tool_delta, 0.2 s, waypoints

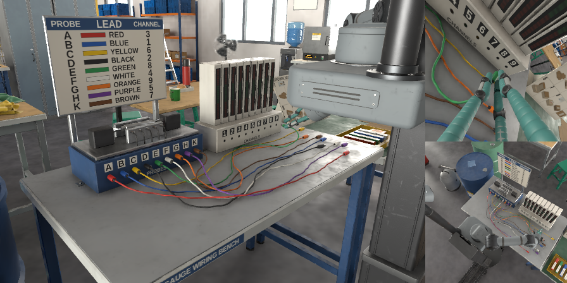R 332 408 1398, -52 59 62, -38 -81 45, 18. Base. Camera 480, 0 33 94, 100 0 0

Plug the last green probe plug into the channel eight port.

R511501517500509493483 B500500500
